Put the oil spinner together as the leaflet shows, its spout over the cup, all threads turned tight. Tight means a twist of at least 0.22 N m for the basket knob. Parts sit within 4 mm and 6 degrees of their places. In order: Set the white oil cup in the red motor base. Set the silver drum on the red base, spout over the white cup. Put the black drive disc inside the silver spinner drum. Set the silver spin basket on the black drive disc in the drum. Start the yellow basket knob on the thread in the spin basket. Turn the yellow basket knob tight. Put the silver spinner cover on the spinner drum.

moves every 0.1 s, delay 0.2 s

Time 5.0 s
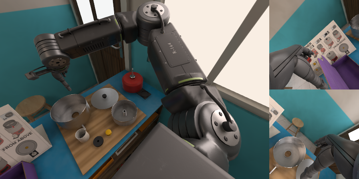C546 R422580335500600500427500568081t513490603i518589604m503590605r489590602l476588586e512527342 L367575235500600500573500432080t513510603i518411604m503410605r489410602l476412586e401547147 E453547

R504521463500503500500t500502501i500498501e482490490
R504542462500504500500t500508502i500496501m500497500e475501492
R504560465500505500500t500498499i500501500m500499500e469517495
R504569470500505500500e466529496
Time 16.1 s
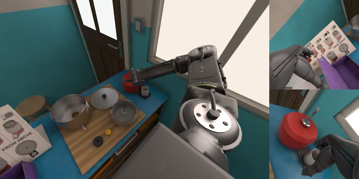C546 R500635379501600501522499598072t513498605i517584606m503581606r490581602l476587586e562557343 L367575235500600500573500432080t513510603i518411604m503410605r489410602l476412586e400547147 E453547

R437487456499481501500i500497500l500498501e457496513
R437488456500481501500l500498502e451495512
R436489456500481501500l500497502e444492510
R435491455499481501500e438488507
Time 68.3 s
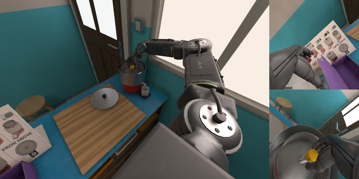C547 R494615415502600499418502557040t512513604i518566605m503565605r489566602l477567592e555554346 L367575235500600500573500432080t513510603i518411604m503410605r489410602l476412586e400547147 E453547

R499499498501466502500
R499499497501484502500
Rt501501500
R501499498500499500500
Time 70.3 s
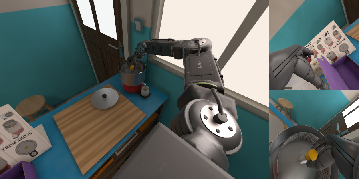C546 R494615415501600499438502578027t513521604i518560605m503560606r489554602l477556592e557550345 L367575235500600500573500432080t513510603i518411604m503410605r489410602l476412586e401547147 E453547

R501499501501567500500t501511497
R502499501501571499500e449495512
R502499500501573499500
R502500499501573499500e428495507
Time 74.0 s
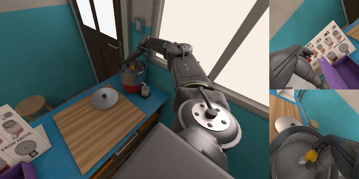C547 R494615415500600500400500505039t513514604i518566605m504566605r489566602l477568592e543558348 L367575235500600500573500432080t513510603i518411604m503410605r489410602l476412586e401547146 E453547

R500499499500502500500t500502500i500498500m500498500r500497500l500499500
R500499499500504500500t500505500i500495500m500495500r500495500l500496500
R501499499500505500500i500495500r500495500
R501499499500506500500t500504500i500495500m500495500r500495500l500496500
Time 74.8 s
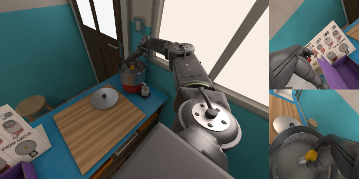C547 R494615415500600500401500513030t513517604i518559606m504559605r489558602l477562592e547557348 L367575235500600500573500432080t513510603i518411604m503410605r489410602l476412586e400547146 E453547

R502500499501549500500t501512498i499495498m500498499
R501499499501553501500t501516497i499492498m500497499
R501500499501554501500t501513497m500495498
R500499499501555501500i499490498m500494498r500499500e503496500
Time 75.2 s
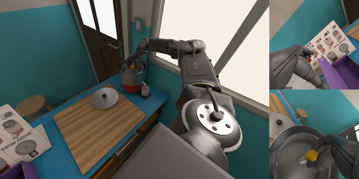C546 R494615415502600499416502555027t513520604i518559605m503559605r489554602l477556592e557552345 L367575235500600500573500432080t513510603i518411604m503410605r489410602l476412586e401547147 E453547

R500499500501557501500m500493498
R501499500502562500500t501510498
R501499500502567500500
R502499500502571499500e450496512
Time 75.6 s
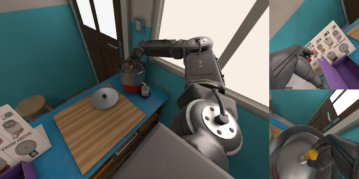C547 R493615414500600498467502595026t512521604i518559605m503560605r489553602l477555592e556551345 L367575235500600500573500432080t513510603i518411604m503410605r489410602l476412586e401547146 E453547

R502499500501572499500
R502500499500573498500e426494507
R502502497499570498500e412488501
R502499498501551498500t499512497m500495499e428488497
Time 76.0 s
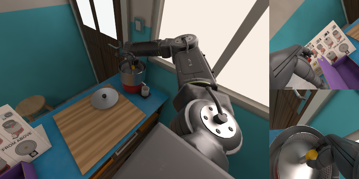C547 R494615415499600499538501592026t513520604i518559605m503559605r489553602l477555592e544550348 L367575235500600500573500432080t513510603i518411604m503410605r489410602l476412586e401547146 E453547

R501497498
R501497498501510500500
hold
hold
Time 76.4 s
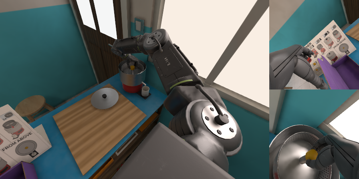C547 R494616415500600500587500550026t513520604i518559605m503559605r489553602l477555592e521546348 L367576235500600500573500432080t513510603i518411604m503410605r489410602l476412586e402547146 E453547

hold
R501498498500500500500t498513497i500491498
hold
hold
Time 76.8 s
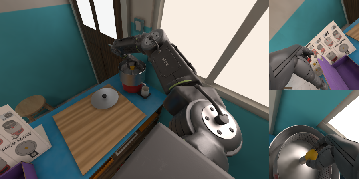C547 R494616415500600500587500548026t513520604i518558605m503558606r489553602l477555592e520546348 L367575235500600500573500432080t513510603i518411604m503410605r489410602l476412586e401547146 E453547

hold
R501499498500500500500
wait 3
R501498498500496500500t498510498i499494499m501497499
R501498497499491500500t499503500i500498500m500499500
R501498497499479500500t500499500i500501500m500501500r500501500l500501500
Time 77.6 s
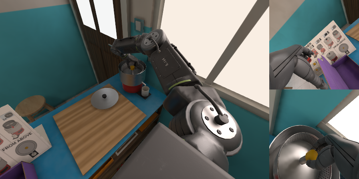C547 R494616415500600501588500548026t513520604i518558605m503558606r489553602l477555592e520546348 L367575235500600500573500432080t513510603i518411604m503410605r489410602l476412586e401547146 E453547

R501499497499466500500t500499500m500501500r500502500l500502500
R501500497500452500500t499498500i500501500m500502500r500503500l500503500e553499501
R501499497500443500500t499498500i500502500m500503500r500503500l500503500e563510499
R500498498500438501500t499495500i500506500m500506500r500507500l500507500e565516495
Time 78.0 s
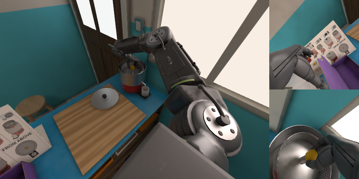C547 R494616415500600500571500570030t514518605i519560606m503560606r489554602l477556592e531544349 L367575235500600500573500432080t513510603i518411604m503410605r489410602l476412586e401547146 E453547

R500498499500437501500i499506499r500510500l500510500
R500498499500437501500t500497500
R501498499501437501500i499501500
R501498499501439501500i500499500
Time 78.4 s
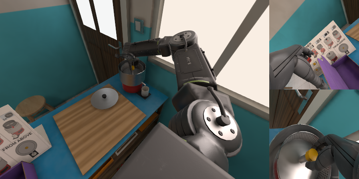C547 R493616415501600499508501600040t513514605i518566605m503565606r489563602l477565592e551548347 L367575235500600500573500432080t513510603i518411604m503410605r489410602l476412586e400547146 E453547

R501498499501442502500
R502498500501444502500l499500500
R502498501501445502500
R501497501501444502500
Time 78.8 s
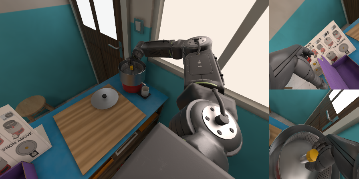C546 R494616414501600498441502580040t513513605i518566605m503566606r489566602l478568592e557552345 L367576235500600500573500432080t513510603i518411604m503410605r489410602l476412586e400547147 E453547

R500497501501441502500
R499498499501448502500
R498499498501466503500
hold
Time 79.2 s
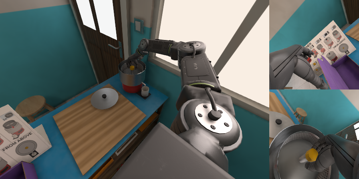C547 R494616415502600499403502526040t513513605i518566605m503566606r489566602l477568592e547557348 L367576235500600500573500432080t513510603i518411604m503410605r489410602l476412586e400547146 E453547

hold
hold
hold
R500499499500501499500t500503500i500498500m500497500r500497500l500498500
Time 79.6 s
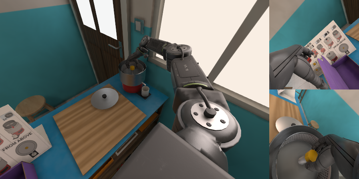C547 R494616415499600500400499505040t513513605i518566605m503566606r489566602l477568592e543559348 L367576235500600500573500432080t513510603i518411604m503410605r489410602l476412586e401547146 E453547

R500499499500503499500t500505500i500495500m500494499r500495500l500496500
R500499498500505500500t500505500r500495500l500496500
R501499498500506500500t500505500i500495500m500494500r500495500l500495500
R501499498500507500500t500502500i500495500m500495500r500494500l500495500
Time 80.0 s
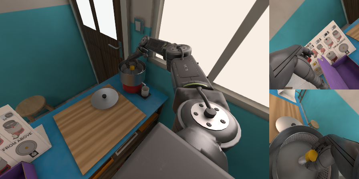C547 R494616415500600500400500507034t513516605i518563605m503562605r489563602l477565592e544559348 L367576235500600500573500432080t513510603i518411604m503410605r489410602l476412586e401547146 E453547

R501499499500510500500t500499500i500495500m500495500r500494500l500495500e510495498
R501499499500523500500i500495500m501500500r500494500l500495500
R502500499500538499500t500507498i500499499m500499499l500495500
R502500499500549500500t501513498i499496499m500497499e530482492 Le500499501
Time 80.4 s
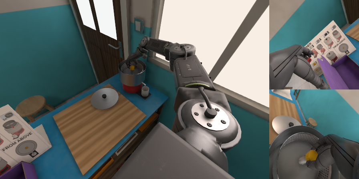C547 R494616415500600500402500517029t513517605i518558605m503558606r489556602l477559592e549557347 L367576235500600500573500432080t513510603i518411604m503410605r489410602l476412586e401547146 E453547

R502499499501553501500t501517496i499493498m500495498
R501499499501555501500t501514497i499491498m500494498
R500500499501557501500t500512497m501493498e502495499 Le499499500
R500499500501559501500m501492498
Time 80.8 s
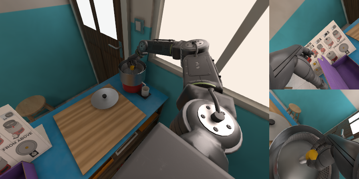C546 R494616415501600499426502567026t513522604i518559605m503560606r489553602l477555592e557551345 L367575235500600500573500432080t513510603i518411604m503410605r489410602l476412586e401547147 E453547

R501499501502564500500
R502499501502568500500
R502499500502572499500e451498511
R502499500501573499500
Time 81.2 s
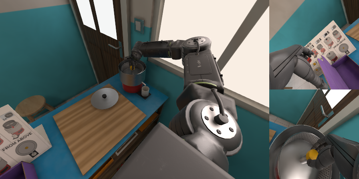C547 R493616415500600498488502599025t513522604i518559605m504560606r489553602l477555592e552550347 L367575235500600500573500432080t513510603i518411604m503410605r489410602l476412586e401547146 E453547

R502501499500572498500e425495507 Le499500501
R503501497500568498500e414488501
R502498498501548498500e432488496
R501497499502525499500
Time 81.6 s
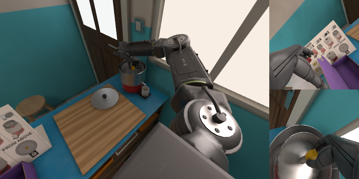C547 R494617415499600499567502574025t514521604i518559605m504559605r489553602l477555592e529548349 L367576235500600500573500432080t513510603i518411604m503410605r489410602l476412586e401547146 E453547

Rt496512497m500494498
hold
hold
hold
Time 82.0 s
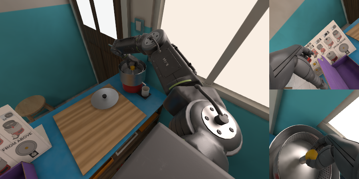C547 R494616415500600500587500549026t514521604i518559605m504559606r489553602l477555592e520547348 L367576235500600500573500432080t513510603i518411604m503410605r489410602l476412586e401547146 E453547

R501499498500500500500
hold
hold
hold
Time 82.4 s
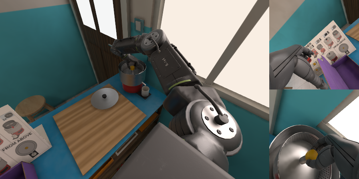C547 R494616415500600500588500548025t514521604i518558605m504559605r489553602l477555592e520547348 L367576235500600500573500432080t513510603i518411604m503410605r489410602l476412586e401547146 E453547

R501498497500496500500t499508498i500495499m500496499
R502498497500491500500t500501500i500499500m500499500
R502498498500479500500t500499500i500501500m500501500r500501500l500501500
R502499497499465500500t499498500i500501500m500502500r500502500l500502500
R501499498499452501500t498498500i500502500m500503500r500503500l500503500e552497501
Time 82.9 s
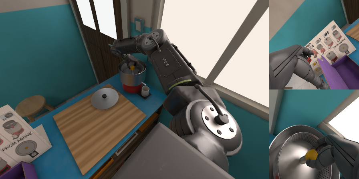C547 R494616415500600501585499553027t515520605i519559606m503559606r489553602l477555592e523545348 L367576235500600500573500432080t513510603i518411604m503410605r489410602l476412586e401547146 E453547

R500500497499443501500t498498500i500503500m500503500r500503500l500503500e563510499
R500499499500438501500t499495500i500506500m500505500r500509500l500509500e566519495
R500498499500436501500i499505500r500511500l500510500
R500498499501436501500
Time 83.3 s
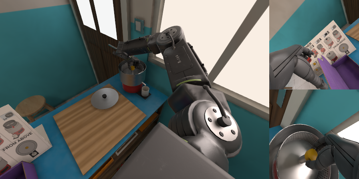C546 R494617415501600499544501590033t513517605i519563606m503562606r489556602l477558592e542547349 L367576235500600500573500432080t513510603i518411604m503410605r489410602l476412586e401547147 E453547

R500498498501436501500i499500500r500504500
R501498498501439502500
R501497499501441502500
R502497501501443502500t499500500
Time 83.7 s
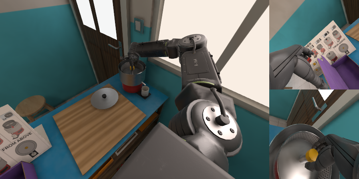C547 R493616414501600498471502596041t513513605i518566606m503566606r489566602l477568592e556550345 L367575235500600500573500432080t513510603i518411604m503410605r489410602l476412586e400547147 E453547

R501497501501444502500
R500497501501444502500
R500497500501441502500
R499498499501448503500
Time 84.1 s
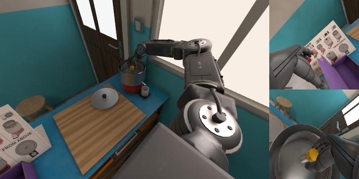C547 R494616414502600498418503557041t512513605i517566606m503566606r489566602l477568592e555554346 L367575235500600500573500432080t513510603i518411604m503410605r489410602l476412586e400547147 E453547

R499498498501466503500
hold
hold
hold
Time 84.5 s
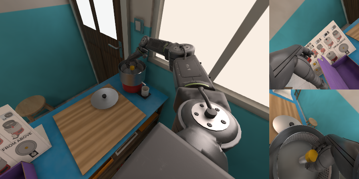C547 R494616414500600500400500507041t512513605i517566606m503566606r489566602l477568592e544559348 L367575235500600500573500432080t513510603i518411604m503410605r489410602l476412586e401547146 E453547

hold
R500500499500502500500t500503500i500497500m500497500r500497500l500499500e499496500
R500500499500504500500t500505500i500494500m500494500r500495500l500496500
R500499499500505500500t500505500r500494500
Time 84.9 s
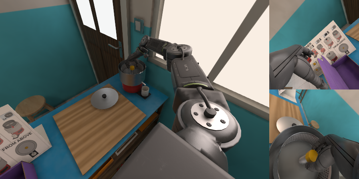C547 R494616415500600500400500505041t512513605i517566606m503566606r489566602l477568592e543559348 L367575235500600500573500432080t513510603i518411604m503410605r489410602l476412586e400547147 E453547

R501499499500506500500t500505500i500494500m500494500r500494500l500496500
R501499499500507500500t500505500i500494500m500494500r500494500l500496500
R500499498500510500500t500499500i500494500m500494500r500494500l500496500
R501499499500523500500t501505499i500496499m500498499r500495500l500492500
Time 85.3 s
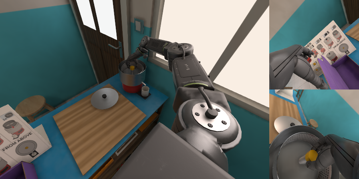C547 R494616415500600500401500511029t512518605i517559606m503560606r489559602l477563592e546557348 L367576235500600500573500432080t513510603i518411604m503410605r489410602l476412586e401547146 E453547

R502500499500537499500t501511497i500495498m500497498
R502500499501548499500t502517496i500494498m500497498
R501499499501552501500t502515497i499493498m500495498
R501499499501553501500t501512497i499491498m500494498
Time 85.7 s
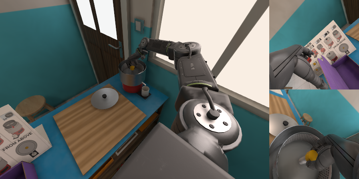C547 R494616415502600499409502540026t512520604i518558605m503559606r489553602l477556592e555554346 L367576235500600500573500432080t513510603i518411604m503410605r489410602l476412586e401547146 E453547

R500499499501555501500m500493498
R500499500501558501500e493498503
R501499500502563500500
R502499500502568500500
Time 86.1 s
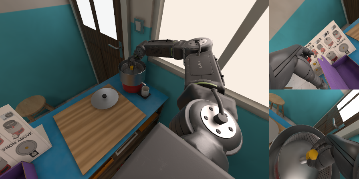C547 R494616414501600498451502587026t513521604i518559606m503560606r489553602l477555592e557551345 L367576235500600500573500432080t513510603i518411604m503410605r489410602l476412586e401547146 E453547

R502499500502572499500e451496511
R502499500501573499500
R502500499500573498500e426495507
R503501497500570498500e415490501
